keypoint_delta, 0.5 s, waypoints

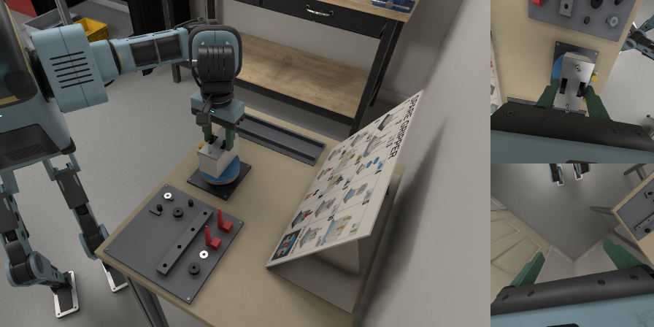R -496 368 273, 0 100 0, 88 0 47, 110. L -47 577 603, 0 100 0, -87 0 49, 49. Base. Camera 1554, 2 74 68, 100 -3 0

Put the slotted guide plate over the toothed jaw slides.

R500500500 L500501500487500507513500492 B500500500
